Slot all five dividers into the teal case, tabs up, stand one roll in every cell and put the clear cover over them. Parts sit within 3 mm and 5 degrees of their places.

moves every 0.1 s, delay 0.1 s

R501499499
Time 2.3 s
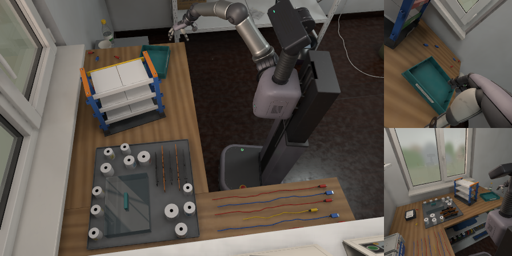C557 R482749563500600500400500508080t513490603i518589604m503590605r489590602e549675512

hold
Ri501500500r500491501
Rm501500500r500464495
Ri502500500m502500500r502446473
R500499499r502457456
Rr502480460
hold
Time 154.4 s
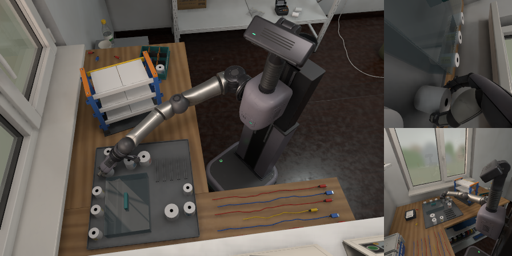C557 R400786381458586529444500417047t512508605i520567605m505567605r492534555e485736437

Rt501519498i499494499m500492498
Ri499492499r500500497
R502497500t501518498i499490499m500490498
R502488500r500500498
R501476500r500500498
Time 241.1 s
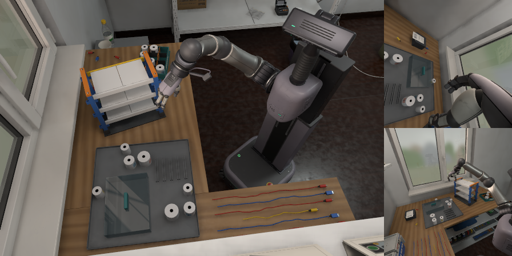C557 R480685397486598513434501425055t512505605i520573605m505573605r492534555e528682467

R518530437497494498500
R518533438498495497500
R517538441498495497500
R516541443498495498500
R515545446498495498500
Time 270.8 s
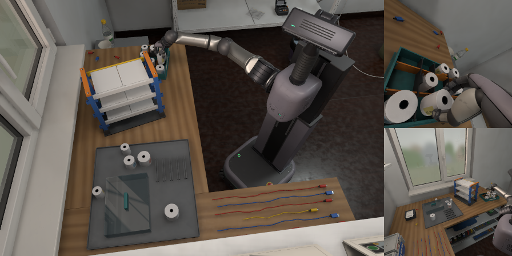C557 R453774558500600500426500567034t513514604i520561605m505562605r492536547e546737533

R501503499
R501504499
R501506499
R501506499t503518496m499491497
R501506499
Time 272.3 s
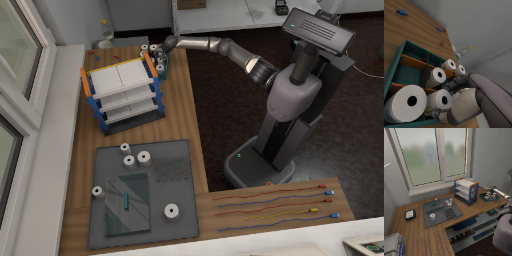C557 R453782558500600500426500567034t514514605i520561605m504561605r492536547e546738533

R501506499
R501506499t499518496
R501506499
R501504499
R500502499
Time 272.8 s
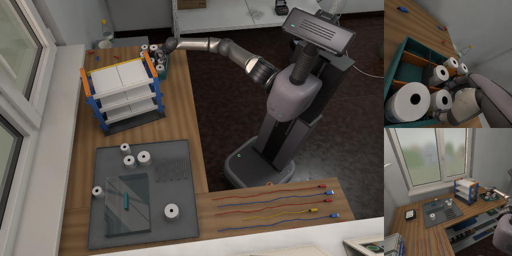C557 R453785558500600500426500567034t512514605i520561605m504561605r492536547e546738533

hold
hold
hold
Rt501512498i500494499m501495498
R501499499t500503500i500499500m500499500
Rt500499500i500501500m500501500
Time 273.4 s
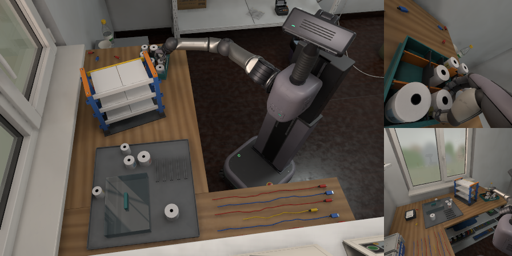C557 R453785558500600500426500567034t512514605i520561605m504562605r492536547e546738533

Rt500498500i499502500m499502500
Rt500497500i500503500m500503500
Rt500495500i500506500m500505500r500500501
Rt500496500m501505500r500499504
R500497499t501499500
R500489499r500499505
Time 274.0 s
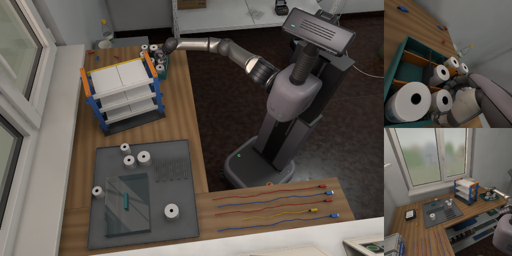C557 R453785558500600500426500567046t512509605i520568606m504567605r492535549e546738533

R500478499r500499504
R501463498r500499504
R502451498
R505442497
R507437495
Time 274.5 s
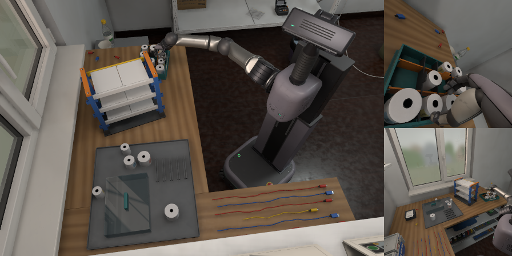C557 R453775558500600500426500567047t513509605i520569606m505569605r492534555e546737533

R509435494
R510434492
R511435492
R511436492
R511436492
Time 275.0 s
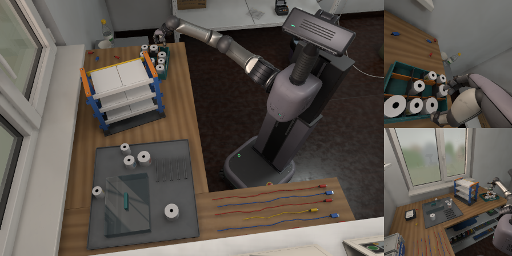C557 R456748556500600500426500567047t513509605i520569606m505569605r492534555e544733533

R511436492
R511436492
R512437492
R511437492
R511440492
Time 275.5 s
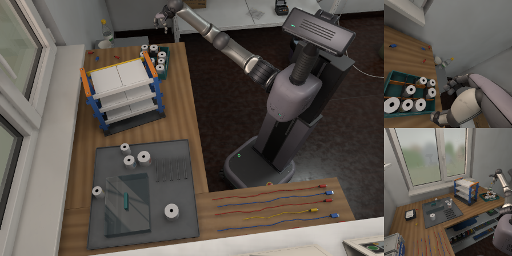C557 R461722553500600500426500567047t513509605i520569606m505569605r492534555e537724528

R510447492
R509456493
R507468495
R504479497
R502488498
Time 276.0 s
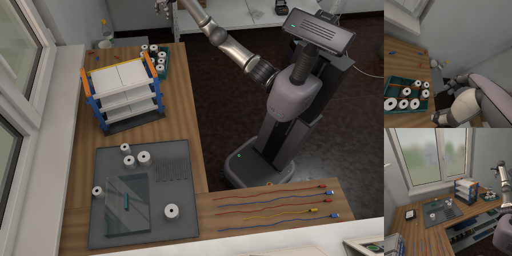C557 R464701550500600500426500567047t513509605i520569606m505569605r492534555e532711521

hold
hold
R501499499
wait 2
B501499502
B502498510
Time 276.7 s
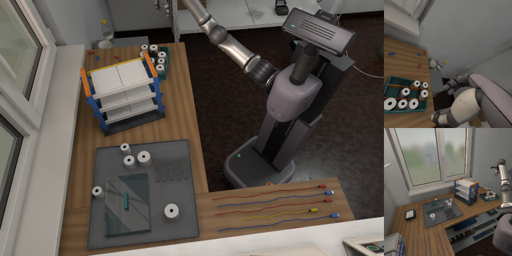C557 R465698550500600500426500567047t513509605i520569606m505569605r492534555e532708520

B504495521
B507493532
B510491542
B512489551
B513487559
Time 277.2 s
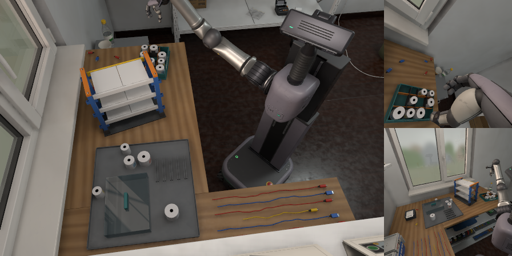C557 R453698536500600500420500560047t513509605i520569606m505569605r492534555e522708511

B515485566
B517484572
B518484576
B518484578
B518483578
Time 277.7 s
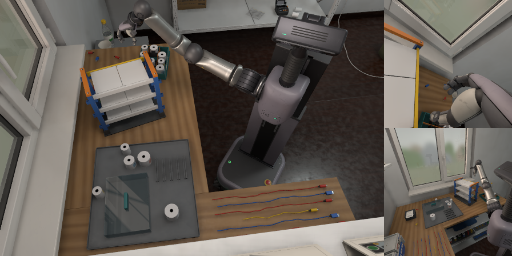C557 R426698490500600500407500538047t513509605i520569606m505569605r492534555e499708484

B517483577
B517484575
B516485571
B515486565
B513487558
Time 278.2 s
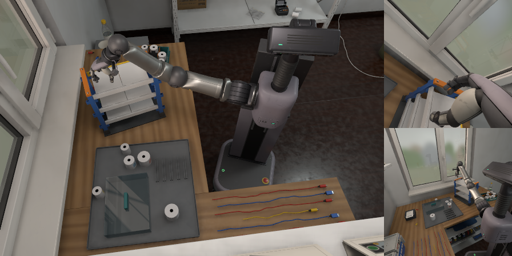C557 R411698433500600500400500510047t513509605i520569606m505569605r492534555e483708448

B512489550
B509491541
B507493531
B504496520
B502498509
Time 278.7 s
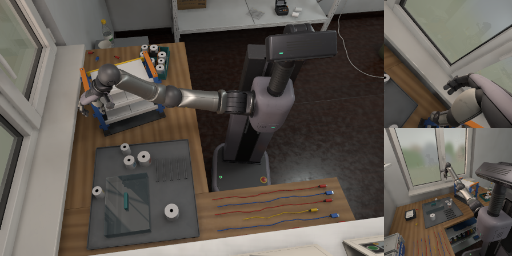C557 R410698396500600500400500492047t513509605i520569606m505569605r492534555e478708424

hold
hold
hold
hold
R503505495501497500500t500498500i500503500m500503500
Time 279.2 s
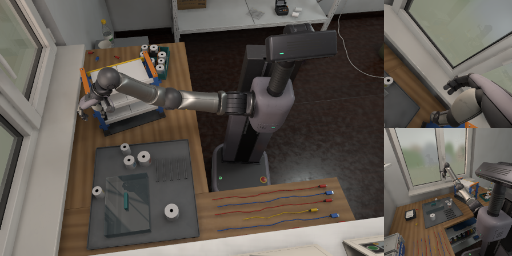C557 R411698393500600500400500490047t513509605i520569606m505569605r492534555e478708422

R505511491503493500500
R508519484505488501500t500498500
R510526478506483501500
R510531474507480502500
R510534473507479502500
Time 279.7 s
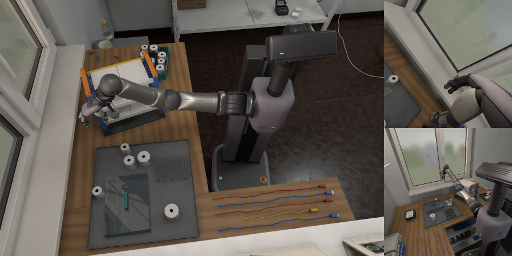C557 R412704389498600505402500479051t513508605i520572606m505572605r492534555e477713424

R508534474507478503500
R507535475507478503500
R504535475506478503500
R503535476506478503500
R501535477506478504500
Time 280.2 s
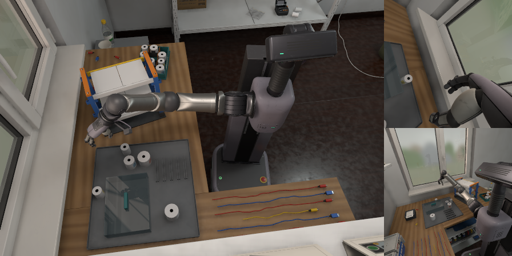C557 R415718378491599514414499450051t513507605i520572606m505572605r492534555e476722429

R499535478506478505500
R497535479505478505500
R495534479505478506500
R493535480505478506500
R491535481505478506500
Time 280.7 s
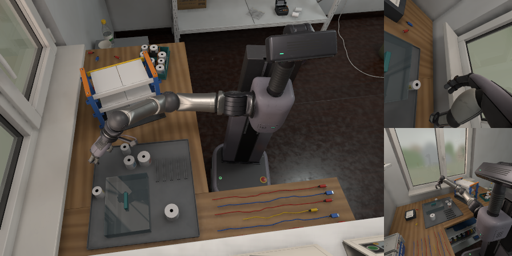C557 R413733369479596518434500425052t513507605i520572606m505572605r492534555e476726432

R488535482504478507500
R486535484503479507500
R483536485503479507500
R482537486503478507500
R481538486502478508500
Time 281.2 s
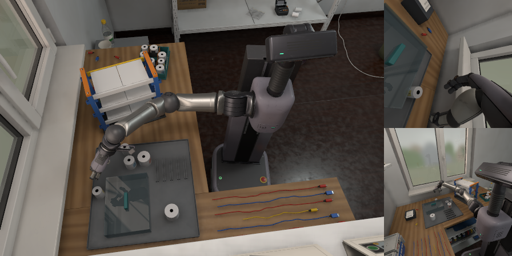C557 R407748361465592515461500408052t513507605i520572606m505572605r492534555e476727432

R480539486501478508500
R480542487501478508500
R481544488501480508500
R485542492500485507500
R490537495499490505500
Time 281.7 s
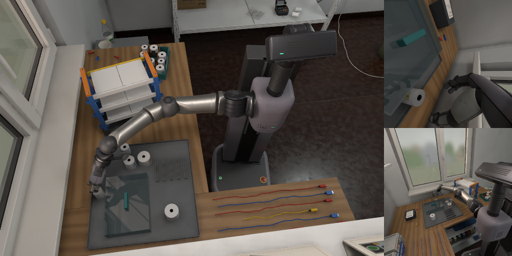C557 R399766355453588504492501400052t513507605i520572606m505572605r492534555e476725424

R496528498
R499519499
R501510500
R502504500500500500500
hold
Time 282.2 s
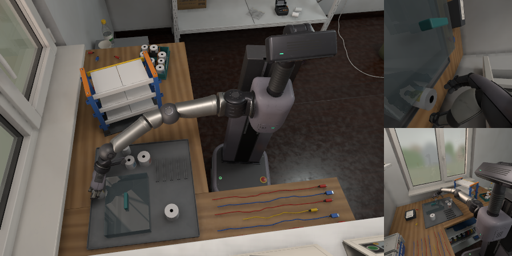C557 R395778353449586500501500400052t513507605i520572606m505572605r492534555e477727417

hold
hold
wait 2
R503498501
hold
hold
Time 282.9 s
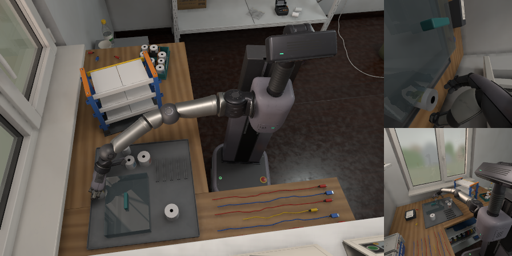C557 R395778353449586500500500400052t513507605i520572606m505572605r492534555e477727417

R502499500
hold
hold
hold
R502503500
R501508501
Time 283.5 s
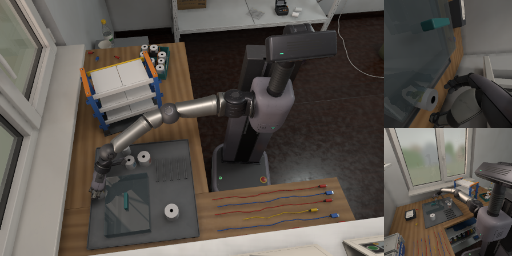C557 R396778353449586500500500400052t513507605i520572606m505572605r492534555e477727417

R501514501
R501517501
R501515501
R501510501
hold
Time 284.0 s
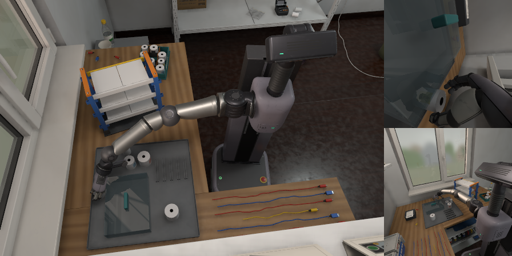C557 R395784354449586500500500400052t513507605i520572606m505572605r492534555e477729415

hold
hold
hold
R502500501t500505500i500496500m500495500
hold
Ri500496500m500495500
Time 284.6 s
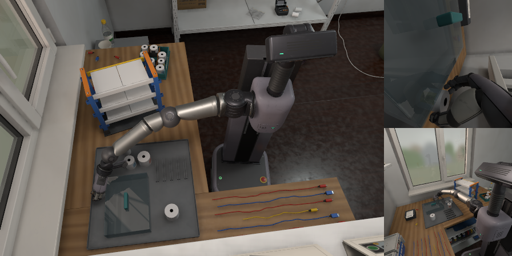C557 R395786354449586500500500400048t513509605i520570606m505570605r492534555e477730414

Rt500504500i500495500m500495500
R502499500t500504500i500495500m500495500
Rt500504500i500495500m500495500
Rt500499500i500494500m501500500
Rt500501500i500499500m500499500
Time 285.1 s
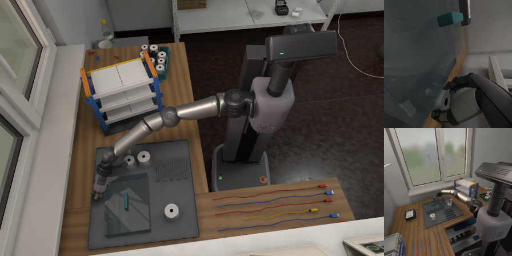C557 R395786354449586500500500400037t513513605i520564606m505563605r492534555e477730415

Rt501508499i499497499m500497499r500500499
Rt501516497i499495498m500493498r500500497
Rt501514498i499495499m500494499
R501497500i499493499m500493499
R501489500m500493498r500500498
R501478500t501513498r500500498
